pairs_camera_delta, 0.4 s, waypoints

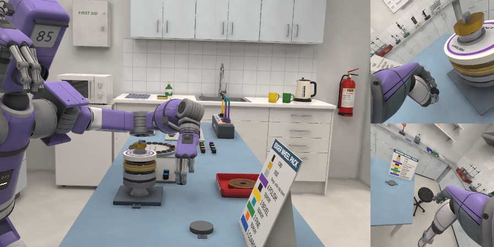R -336 -76 777, -3 99 17, 88 11 -47, 96, tips 15 -12 123, 21 106 124, 4 106 125, -13 107 122. L -10 168 1179, -3 99 16, 7 -16 99, 15, tips 16 -32 124, 24 -62 125, 6 -61 125, -10 -41 59. Base. Camera 427, 3 -99 -17

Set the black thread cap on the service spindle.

R: position x=+0 y=+0 z=+0 | L: position x=-43 y=-88 z=-12 grip=-15 thumb thumb_x=+1 thumb_y=-10 thumb_z=-3 index index_x=-1 index_y=+5 index_z=-1 middle middle_x=+0 middle_y=+4 middle_z=-1 ring ring_x=+0 ring_y=-1 ring_z=-3 | base forward=+0 left=+0 turn_left=+0.0
